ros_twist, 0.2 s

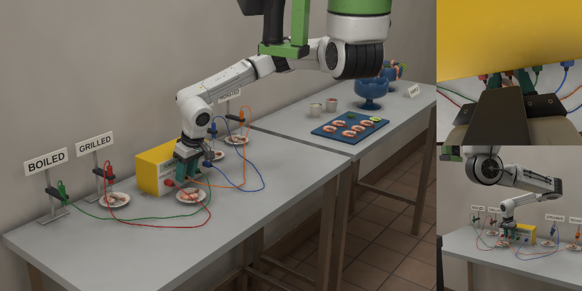R 813 46 53, 26 -3 -97, -11 -99 0, 38. Base. Camera -81 1162 759, 52 -76 -39, -83 -56 -1

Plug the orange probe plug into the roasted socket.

twist: {linear: {x: -0.010, y: -0.001, z: 0.023}, angular: {x: 0.00, y: 0.00, z: 0.00}}
gripper: {position: 0.038}
cmd_vel: {linear: {x: 0.000, y: 0.000}, angular: {z: 0.00}}
